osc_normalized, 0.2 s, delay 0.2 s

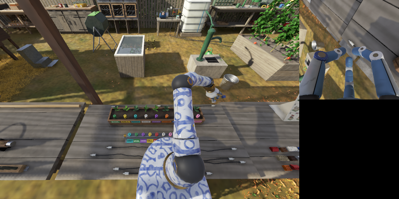R 551 -408 169, 4 -63 -78, -6 78 -63, 17, tips 0 -17 147, 14 8 146, -14 8 146. Base. Head 0 51. Camera 16 151 826, 63 0 -78, 0 -100 0

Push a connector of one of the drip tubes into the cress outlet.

[0.025, -0.048, -0.143, -0.018, -0.002, 0.003, 0.75, 0.000, 0.000, 0.000, 0.000, 0.000, 0.000, 0.000, 0.000, 0.000, 0.000, 0.000, 0.000, 0.000, 0.000]
